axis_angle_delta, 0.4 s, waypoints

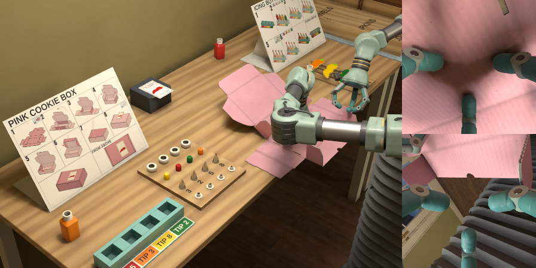R 407 -23 107, -21 58 -79, -71 -64 -28, 44, tips 0 -30 133, 26 15 133, -26 15 133. L 510 130 10, 0 -1 -100, -11 99 -1, 58, tips 0 36 138, 33 -19 139, -32 -19 139. Base. Camera -359 1406 1123, 59 -56 -59, -68 -73 1

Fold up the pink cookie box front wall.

right position: -1.2 0.7 -0.2; rotation: -0.56 -0.83 -0.04 15.6; gripper: 4.4; thumb: 0.0 0.0 0.0; index: -0.1 -0.1 0.0; middle: 0.0 0.0 0.0
left position: 0.0 0.1 -1.2; rotation: 0.93 0.25 0.28 0.9; gripper: 6.6; thumb: 0.0 0.1 0.0; index: -0.1 -0.5 0.3; middle: -0.8 -0.5 0.4
base: 0.0 0.0 0.0
